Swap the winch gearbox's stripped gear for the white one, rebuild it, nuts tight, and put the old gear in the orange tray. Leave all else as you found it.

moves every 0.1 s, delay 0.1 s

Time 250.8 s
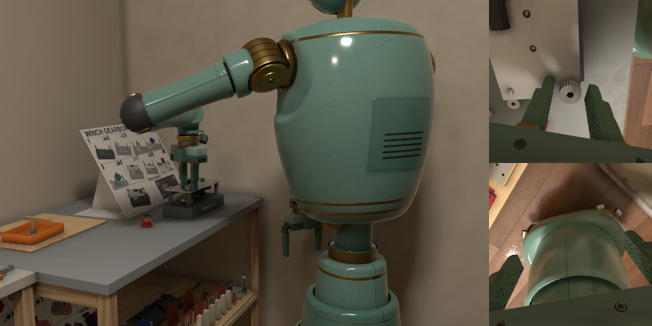C509 R546633643501600500588499548110e613568619 L459578627500600500575500434034e437517558

L500500500500450500500
L500499500500441500500
L500499499500441500500
L500499499500441500500
L500500500500441500500
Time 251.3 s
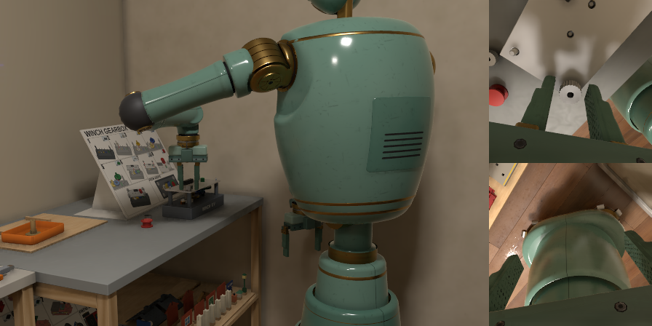C509 R546633643501600500588499548110e613568619 L458578627500600500600500509034e437516558

L500500500500440500500
L500499500500440500500
L500499500500441500500
L500499500500441500500
L500500500500441500500
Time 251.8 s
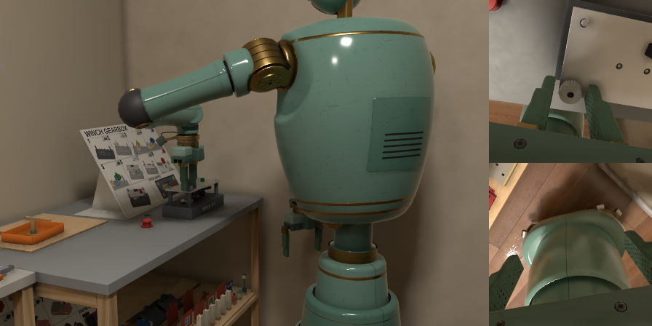C509 R546633643501600500588499548110e613568619 L458578627500600500535500594034e436514558

L501500500500441500500
L500499500500440500500
L500499499500440500500
L500500499500441500500
L500500500500441500500
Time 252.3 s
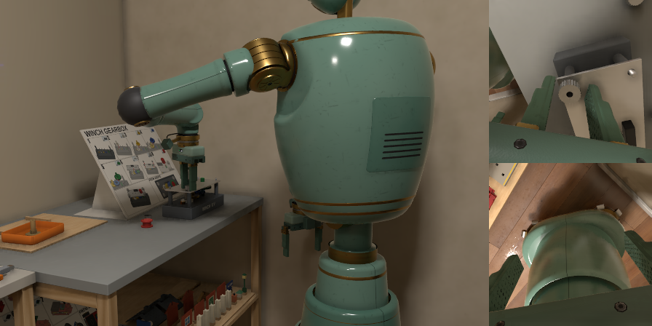C509 R546633643501600500588499548110e613568619 L458578627500600500430499572034e436513558

L500500500500441499500
L501500500500441499500
L501499500500440500500
L501499500500440500500
L500499500500441500500
